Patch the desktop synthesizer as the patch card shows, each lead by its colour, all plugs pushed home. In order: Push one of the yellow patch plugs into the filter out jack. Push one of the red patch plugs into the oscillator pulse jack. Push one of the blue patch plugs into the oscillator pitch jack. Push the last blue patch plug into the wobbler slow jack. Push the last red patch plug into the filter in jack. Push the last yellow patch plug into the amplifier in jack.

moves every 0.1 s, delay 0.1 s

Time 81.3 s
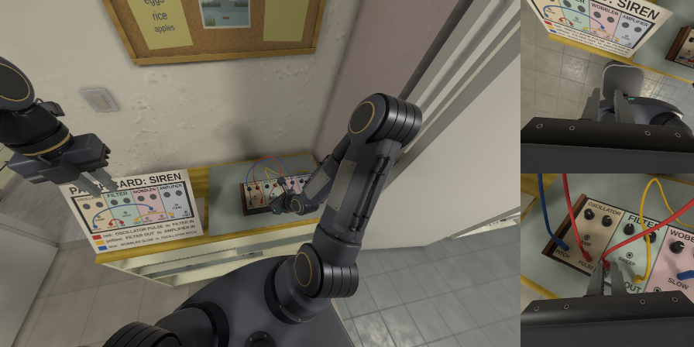C551 R511668350457576549576501565009e558549322 L414581305500600500592500538022e419533228

R502515498495501497500
R502513498495501498500
R501510498496500498500
R501506499498500499500
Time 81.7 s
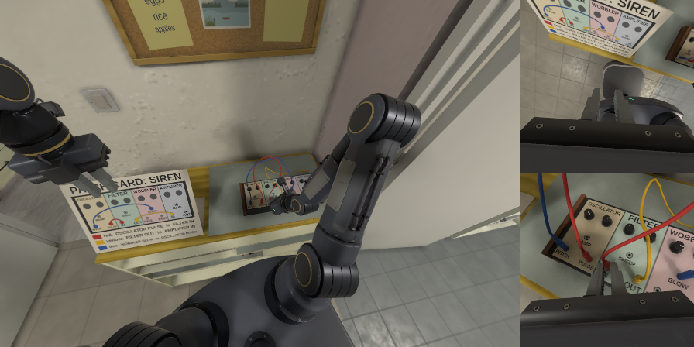C550 R511668351457576549576501565009e558549323 L414581305500600500592500538022e419533228

R501503499499500500500
R501502499
hold
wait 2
R501502499499500500513
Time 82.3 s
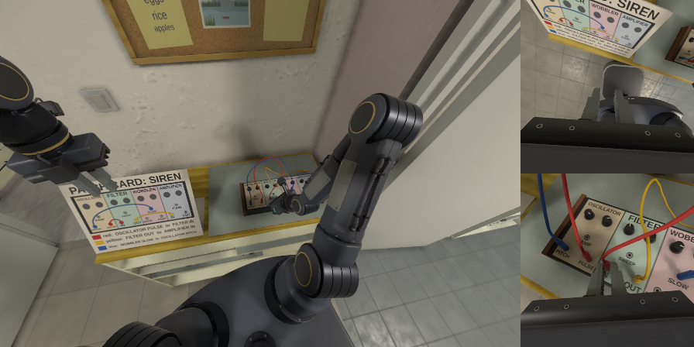C551 R511668350457576549576501565009e558548322 L414581305500600500592500538022e419533228

hold
hold
hold
hold
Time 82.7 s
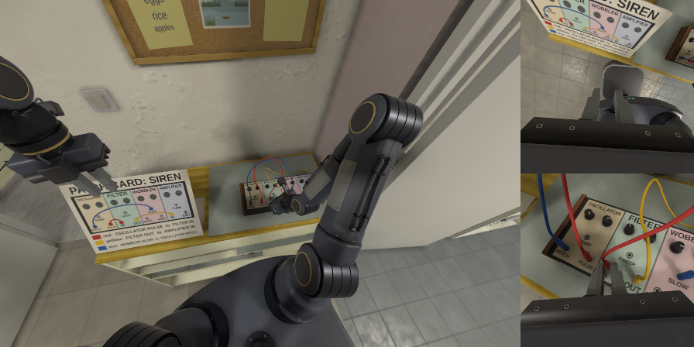C551 R511668350457576549576502565015e558549322 L414581305500600500592500538022e419533228

hold
R500499499
Re508503500
Re518506500
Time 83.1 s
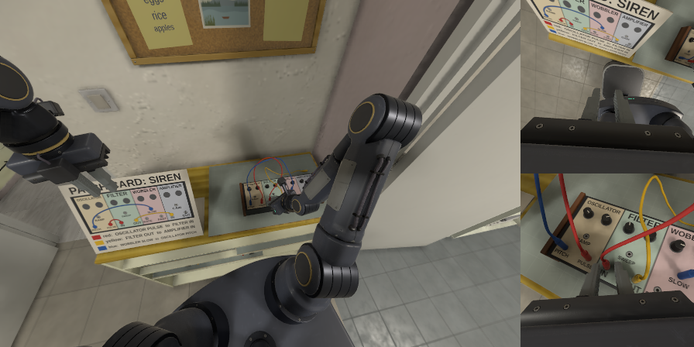C551 R511669350457576549576502565022e558549322 L414581305500600500592500538022e419533228

Re521508499
Re521509499
Re520509499
Re520510499
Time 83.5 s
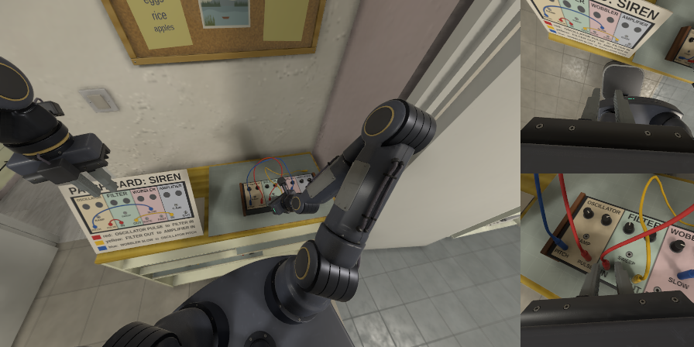C551 R511669350457576549576502565022e567552322 L414581305500600500592500538022e419533228

Re520511499 L500500499
Re520512499
R501498498e519510496
R506489493500500499500e512494481
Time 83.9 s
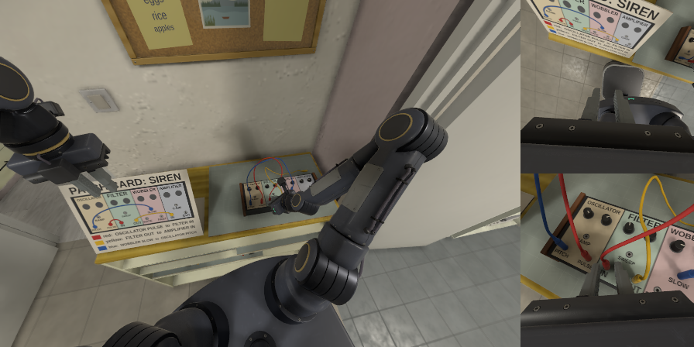C551 R511669350457576549576502565022e576556321 L414581305500600500592500538022e419533228

R513478487499499498500e503474461
R520472484497497493500
R524470484495495488500
R525473489494493486500
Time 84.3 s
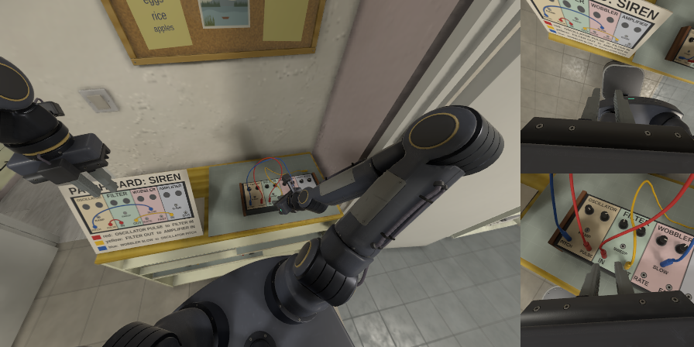C551 R517661346460579546575499566022e576546305 L414581305500600500592500538022e419533228

R526476494493493487500
R528479499493494487500
R534481504493494485500
R536485511493493484500
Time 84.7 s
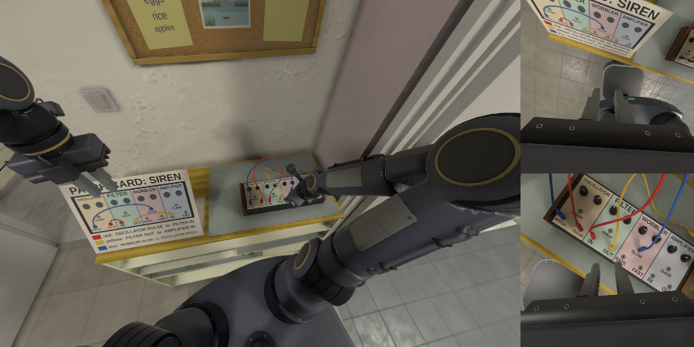C551 R528650343473590535567492574022e564534281 L414581305500600500592500538022e419533228

R535489517492493485500
R534492523492493484500
R533495526493493484500
R529497528493493484500
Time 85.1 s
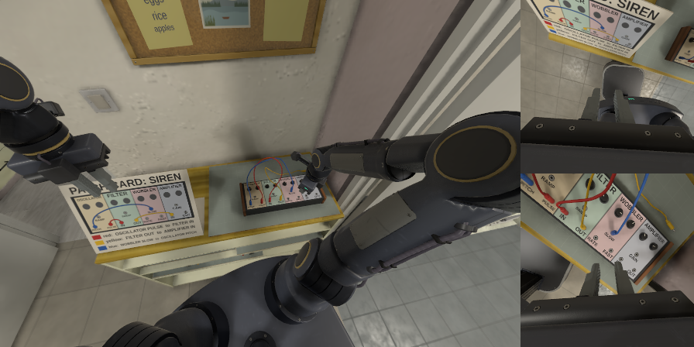C551 R545644352495598521554485583022e564534283 L414581305500600500592500538022e419533228

R526499531493493484500e510513538
R520501534493493485500
R515503536493493484500
R511505536493493484500
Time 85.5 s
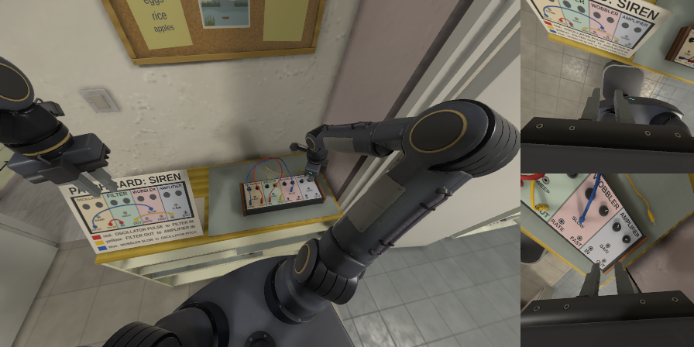C551 R556644366517598510541484590022e569540299 L414581305500600500592500538022e419533228

R506505537493493484500
R502507538494493485500
R499509538494493485500
R498511536493493485500
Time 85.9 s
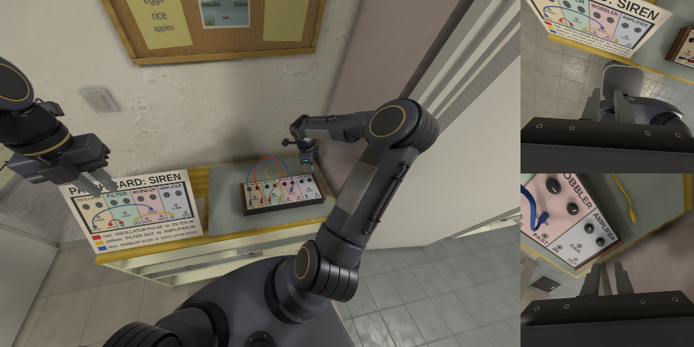C551 R558647383539592503528486595022e567551320 L414581305500600500592500538022e419533227

R496514536493493484500
R496519533493492484500
R496525527493492485500
R497529520494493485500
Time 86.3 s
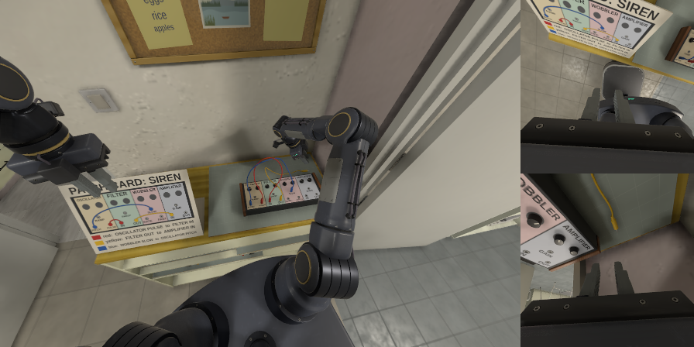C551 R557653397557582498516491598022e556566339 L414581305500600500592500538022e419533227

R498531515494493486500
R498529509495494488500
R499522504496496491500
R499513501498497495500
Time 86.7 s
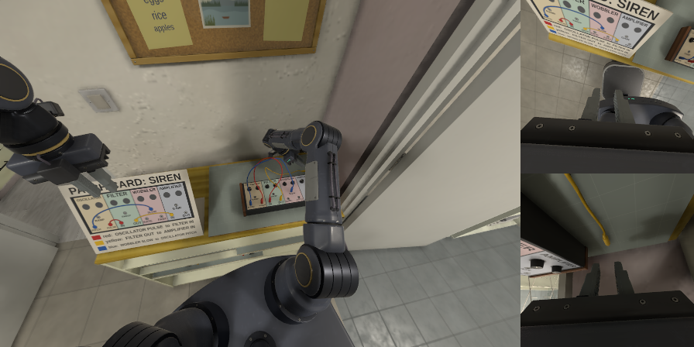C551 R556668405575567497505499600022e544582349 L414581305500600500592500538022e419533227

hold
hold
hold
hold
R506508499e505507502
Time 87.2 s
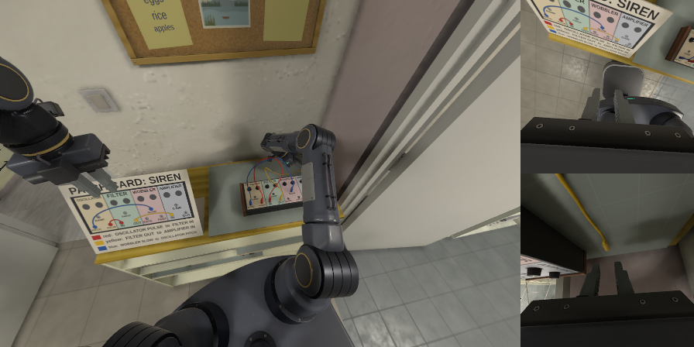C551 R556670405577564498503500600022e542586351 L414581305500600500592500538022e419533227

R511516498e507512504
R513520498500501500500
R511520499
R508516499
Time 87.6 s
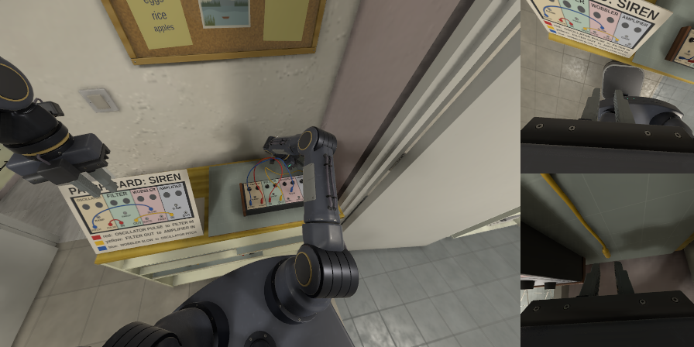C551 R559676405576564497503500600022e544589352 L414581305500600500592500538022e419533227

R504511499
R502505499
hold
hold
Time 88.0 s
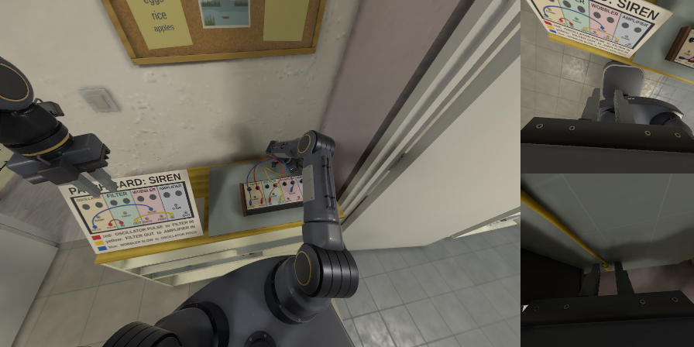C551 R562682405577564497503500600022e544593353 L414581305500600500592500538022e419533227

R501499499500500500478
hold
R500499499
hold
hold
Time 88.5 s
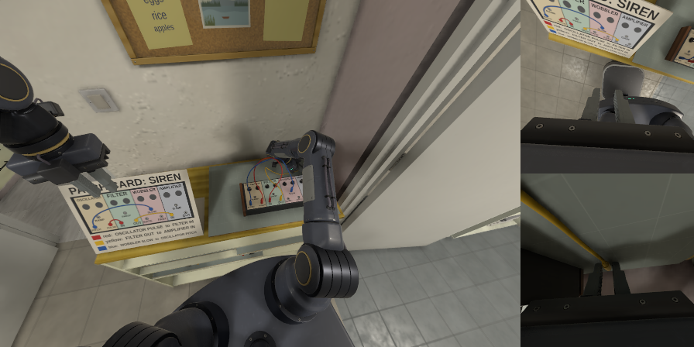C551 R562682405577564497503500600010e544593353 L414581305500600500592500538022e419533227

hold
R500494498501501502500
R500485498503502505500
R500478497505504509500
